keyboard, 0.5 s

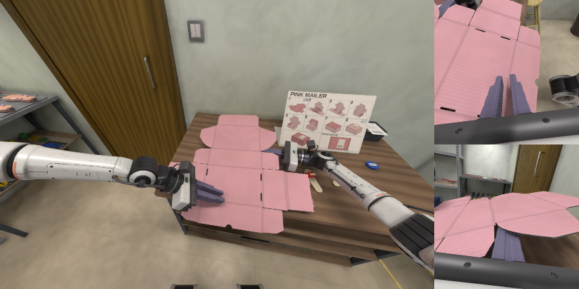R 167 453 455, -93 10 36, 36 0 93, 0. L 8 468 240, 72 68 10, 14 0 -99, 15. Base. Head 0 43. Camera 1206, 0 68 73, 100 0 0

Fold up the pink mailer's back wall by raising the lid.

L> a17 r8 w45 i2 l18
